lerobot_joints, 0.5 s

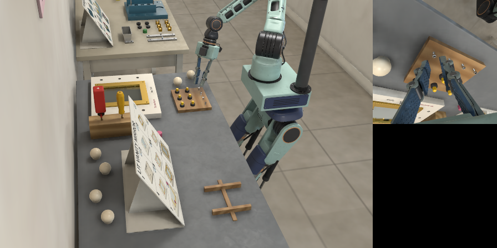R joints 120 61 76 139 -61 42 -46, 278 -188 66, 27 27 -92, -71 70 0, 23. Torso joints 375. Base. Camera 750 1516 1109, -19 -78 -59, -98 21 3
{"j1.pos": 120.4, "j2.pos": 60.7, "j3.pos": 75.6, "j4.pos": 138.7, "j5.pos": -60.9, "j6.pos": 41.7, "j7.pos": -45.6, "grip.pos": 16, "t1.pos": 374.7, "forward.pos": 0.0, "left.pos": 0.0, "turn_left.pos": 0.0}

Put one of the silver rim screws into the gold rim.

{"j1.pos": 118.5, "j2.pos": 61.7, "j3.pos": 71.8, "j4.pos": 138.7, "j5.pos": -64.2, "j6.pos": 39.4, "j7.pos": -44.3, "grip.pos": 16, "t1.pos": 374.5, "forward.pos": 0.0, "left.pos": 0.0, "turn_left.pos": 0.0}
